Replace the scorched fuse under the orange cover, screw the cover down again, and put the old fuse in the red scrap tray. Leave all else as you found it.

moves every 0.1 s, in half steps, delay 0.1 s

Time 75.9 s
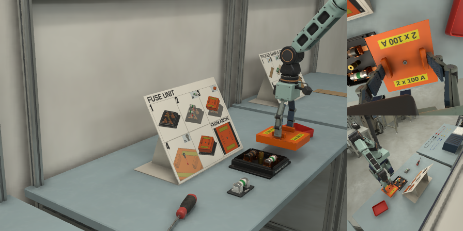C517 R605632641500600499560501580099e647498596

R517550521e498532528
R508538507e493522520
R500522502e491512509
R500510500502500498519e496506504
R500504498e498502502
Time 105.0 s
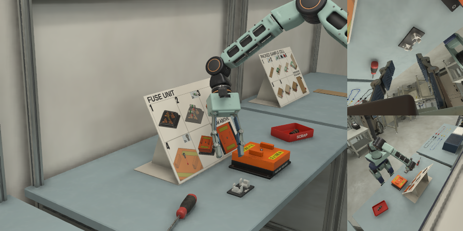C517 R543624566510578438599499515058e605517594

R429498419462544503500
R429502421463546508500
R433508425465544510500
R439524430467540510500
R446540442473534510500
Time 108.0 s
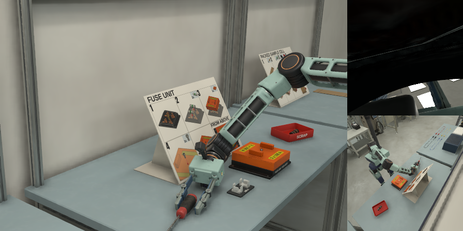C517 R513649526464529411592499462044e599568605

R496520502506502498490
R496520502508502499490
R498520502508502499490
R496520504506502500490
R496520504506502500490
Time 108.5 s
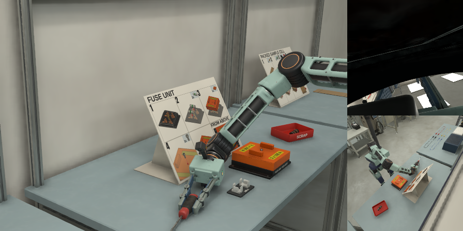C517 R513649526464530412593499462029e599567605

R496520504506502498490
hold
hold
hold
R496504504
R496482506508500499500
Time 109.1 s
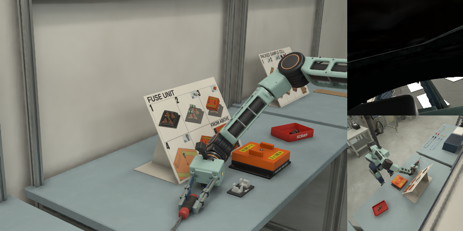C517 R513649526464529411593500462028e599568605

R501448514510492499500
R513416521510480497500
R520404527517468493500
R524404530522460494500
R526408532524456496500
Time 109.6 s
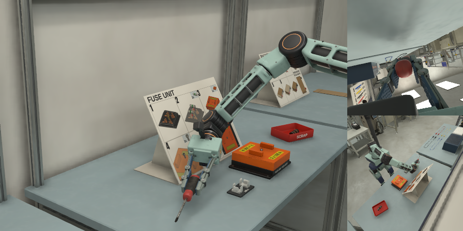C517 R516634530476540411597500475028e597547602

R526420532524454498500
R526436536526454500500
R526450536528452502500
R528458534526452504500
R530462534526452506500
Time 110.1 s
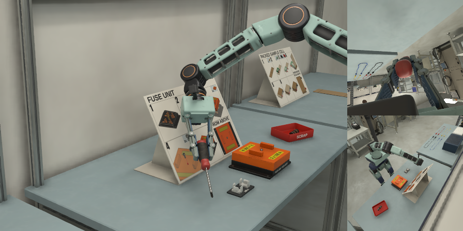C517 R523614540513562423599501517028e591528588

R528464536526452508500e490472463
R528464536525450512500e496470468
R529464538525450514500
R530464536525450516500
R530466536523448520500
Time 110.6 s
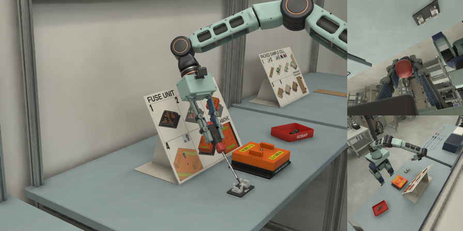C517 R531604550534581452581501559028e589518578

R527466538521446521500
R531466542518448523500
R533466544516444527500
R537468545514440531500
R537468547512436535500e599424489
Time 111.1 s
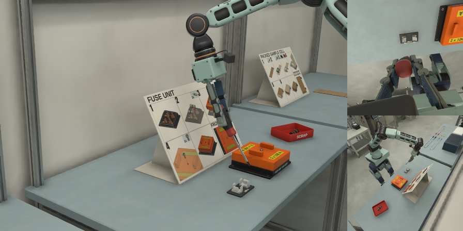C517 R539595561529595486541501591028e602500572

R541470551505432540500
R544472555501426542500
R545478551495430540500
R539486547492438534500
R535492546490442529500
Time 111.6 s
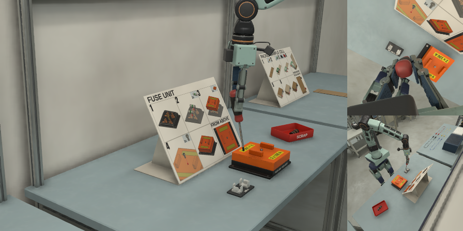C517 R550588575494600498477500597028e633481567

R538494557486432527500e580518562
R547496569482418523500e581552612
R555500578485406513500e562576626
R559502578494400506500
R561504578500396500500
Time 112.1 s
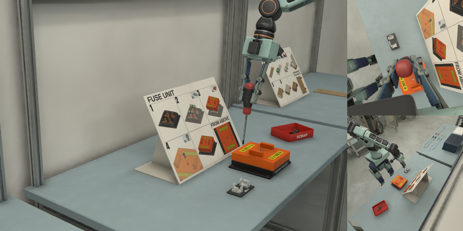C517 R562586591481595473419500559028e654489586

R563504576502396498500
R556510566502410498500
R541516549502434498500
R522516528502462496500
R507512511502484498500
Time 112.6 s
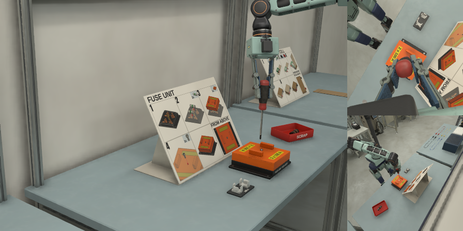C517 R577588609506594467402499478028e654506604

R502506502
hold
R500500500
hold
hold
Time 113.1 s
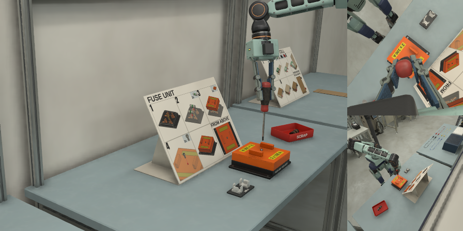C517 R578589611509594468404500471028e654507604

R502508502506500500500
R506520504514500503500
R506524502512500505500
R502520496506500502500
R500516496
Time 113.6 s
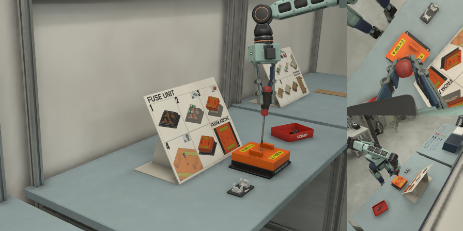C517 R579594611507597475404500471028e655505603

R500514494
R501514492
R500514494
R500514496
R500514500
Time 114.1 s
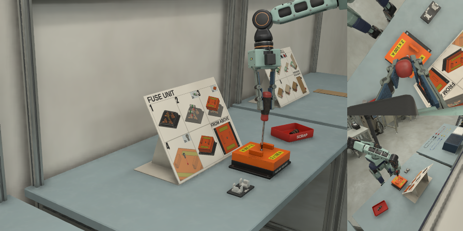C517 R579598610507597476404500471028e655505603

R502510502500516500500e508502503
R502510502500540500500e518494495
R504510502500570500500
R506510502500596500500
R506508500500606500500
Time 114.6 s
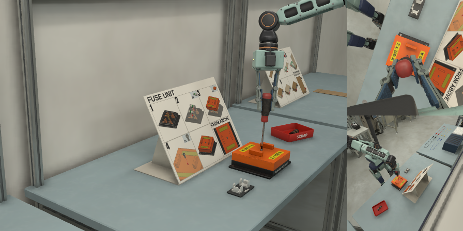C517 R579599610497597474400499510028e659503601

R506506500500610498500
R504506500500610496500
R502506500498610496500
R500504498500608496500
R500502498500598494500
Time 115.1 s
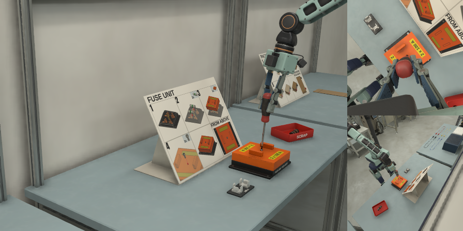C517 R580599609476597489458500591028e662487582

R498502498501592492500
R498502498499584490500
R500502496499584490500
R502504496497586492500
R502504496495590492500e469498486
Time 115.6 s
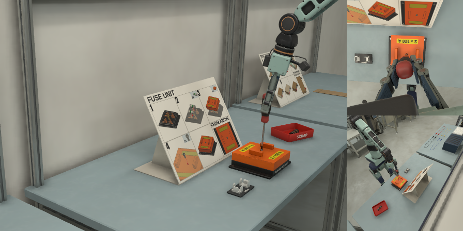C517 R579599608482598508540500592028e650477563

R502504496493592491500
R498504498490596493500
R498504498488602495500
R498504498488606497500
R496504498488608501500
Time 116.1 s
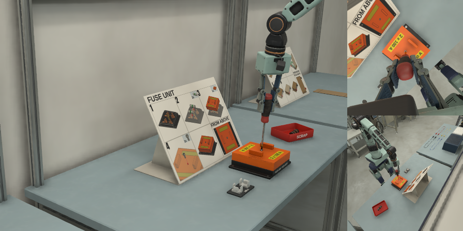C517 R579599608498599511597500523028e641478561

R496504498486610503500
R494504500488610505500e487510521
R494504502489610507500
R496504504491612511500
R496504504495612510500
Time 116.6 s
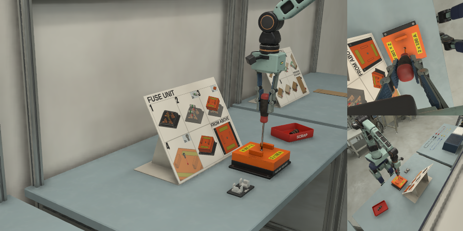C517 R578599608502600501569500427028e636480564

R496504506500612504500
R496504506500594500500
R498504506502570500500
R500504504502542500500
hold
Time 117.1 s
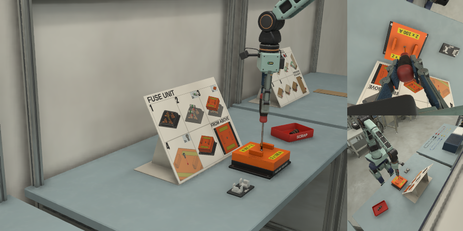C517 R578599609500600499491499400028e633480563

hold
R500494500
R500486498502492502500
R500482496502452502500
R500488494502408500500
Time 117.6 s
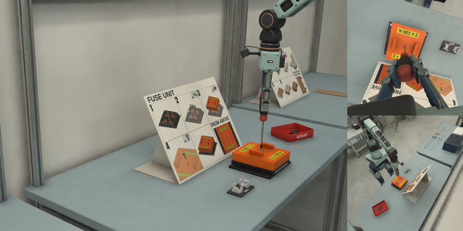C517 R578597609499600500495500400028e633479561

R502496498500390498500e515500511
R502500498500386498500
R502500498500386500500
R500500498500386500500
R502500498500386500500
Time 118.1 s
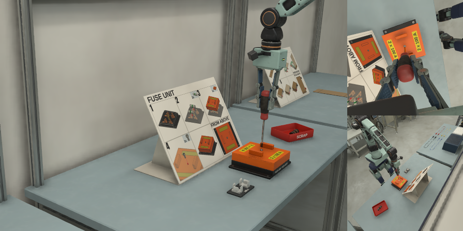C517 R578596608500600500584500446028e637479563

R502500500500388498500e515502517
R504500500500388498500
R502500500500386500500
R502500500500388500500
R504500502500388498500
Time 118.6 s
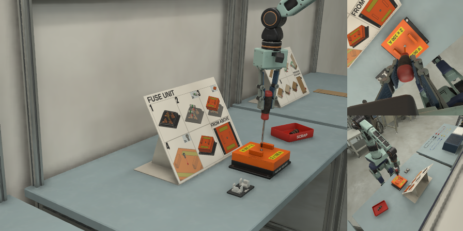C517 R579596608500600500587500549028e640479566

R502500502500388498500e519508521
R502500502500386500500
R502498502500386500500
R500498502500384500500
R498500504502384500500
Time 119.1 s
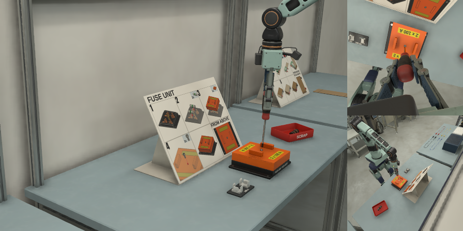C517 R579596608501600500498500600028e645481572

R498502504502386500500e524514534
R498500502500386500500
R498500502500386500500
R498502500500386500500
R498504500500392500500e525528542
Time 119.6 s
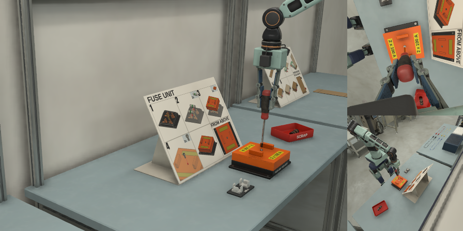C517 R579596609500600500410500544028e651485580

R498502502500436500500
R498500502500478500500
hold
R500500498
hold
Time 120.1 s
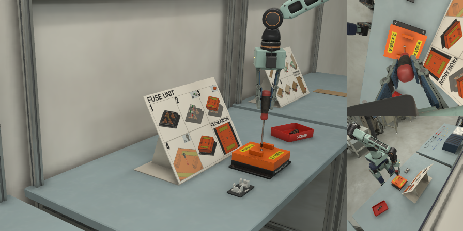C517 R579597609500600500400500506028e655489586

hold
R502504500
R502510502500498500500
R502516502
R502518500500508500500
R504512498500548500500
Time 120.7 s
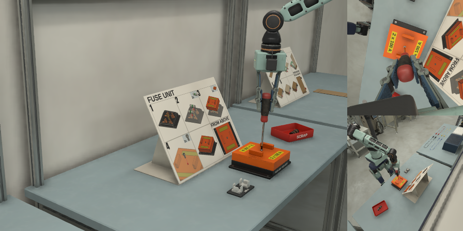C517 R579599609500600500400500506028e654490587

R504510498500592500500
R504510498500610500500
R504510498498614498500e474484470
R504510498498616498500e474486474
R504510496498616498500e474486472
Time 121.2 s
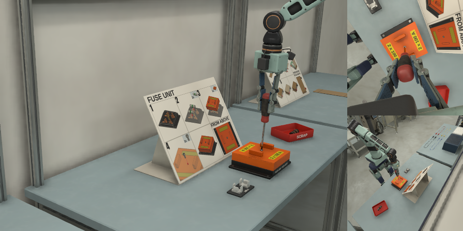C517 R579599609500600500441500581028e649485579

R504510494500616498500e474488472
R504510494498616498500
R502510496498618500500
R500510496498616500500
R498510496498616498500
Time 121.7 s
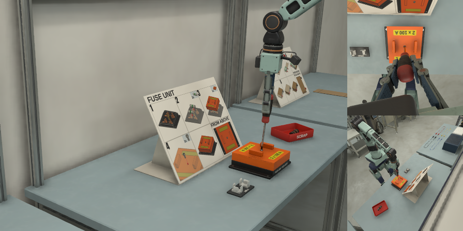C517 R580599608499600500544500590028e643481571

R498510496498618498500
R498510496498616500500e485498491
R498510498498616500500e486500493
R498510500498614500500e484500493
R498510500498616500500e485500491
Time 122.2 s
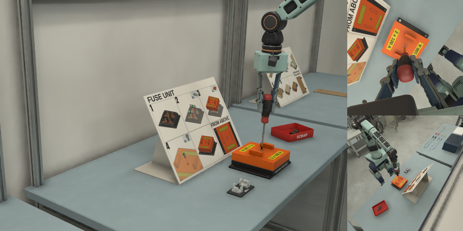C517 R579599607500600500600500502028e638480566

R498510500498616500500e485500491
R498510500498616500500e484500493
R498510502498614500500
R500510502498616500500
R500510504500614500500
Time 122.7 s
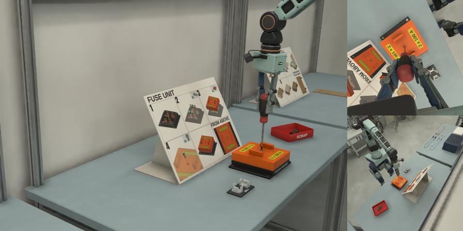C517 R578599608499600500549500413028e635479563

R500510502500608500500
R502510502500568500500
R502510500500526500500
hold
hold
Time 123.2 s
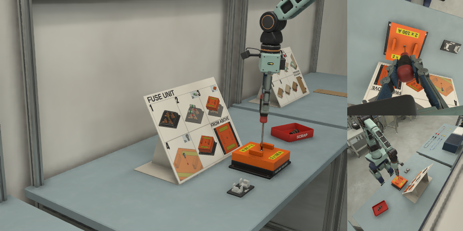C517 R578599608499600500488500401028e632479561

R500496500
R500486500500492500500
R500482498500452500500
R502488496500410500500
R502494498500390500500e515500513
